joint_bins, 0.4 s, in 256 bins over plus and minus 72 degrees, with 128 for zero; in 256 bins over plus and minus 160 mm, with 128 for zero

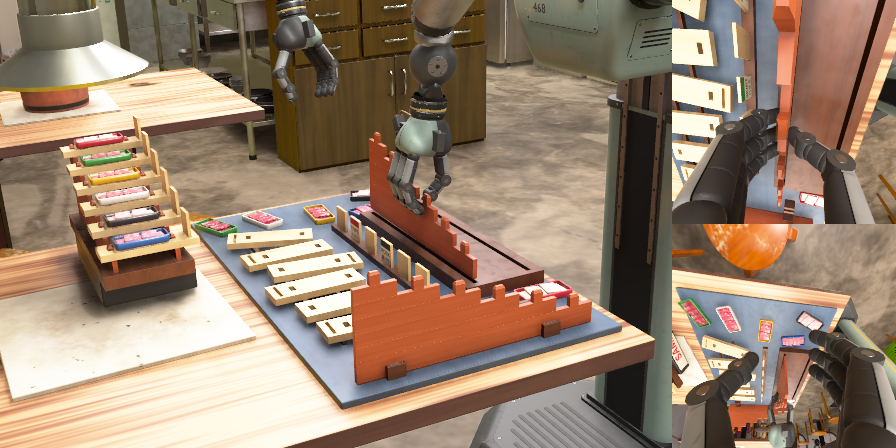R joints 138 69 -140 108 -75 28 -67, 446 -387 233, -6 26 -96, -98 -22 0, 58, tips 0 -39 145, 23 37 147, 0 37 147, -23 37 147. L joints 107 7 -118 118 -60 -4 -164, 410 0 110, 12 -3 -99, -99 1 -12, 1, tips 0 11 144, 23 -8 146, 0 -8 146, -23 -8 146. Torso joints 690. Base. Camera 1080 1266 616, -36 -87 -35, -92 40 -5

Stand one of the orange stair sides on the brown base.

128 128 128 128 128 128 128 117 128 128 128 128 128 128 128 128 128 128 128 128 126 127 127 126 129 128 127 0 128 128 128 128 128 128 128 128 128 128 128 128 128 128 128 128
